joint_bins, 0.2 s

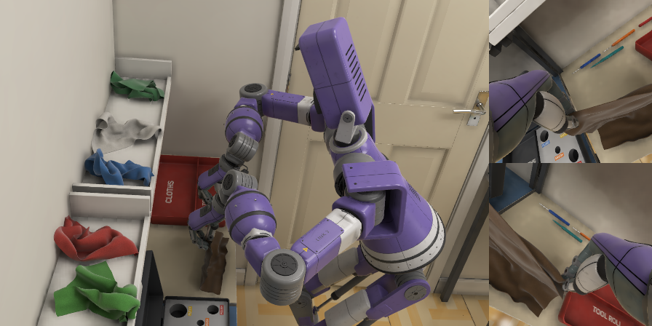R joints 106 40 -85 128 51 -91 86, 440 -70 158, -16 0 -99, 99 1 -16, 0, tips 14 38 125, 23 49 125, 4 51 126, -13 47 121. L joints 110 51 -80 129 59 -89 77, 456 130 202, -15 -1 -99, -99 -1 15, 0, tips 14 -39 125, 19 -51 126, 3 -47 125, -12 -47 121. Torso joints 376. Base. Camera 472 1266 1305, -7 -80 -59, -100 1 9

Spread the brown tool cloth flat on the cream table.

123 126 125 117 119 136 122 0 128 128 128 128 128 128 128 128 128 128 128 128 121 123 123 114 115 137 122 1 128 128 128 128 128 128 128 128 128 128 128 128 128 128 128 128
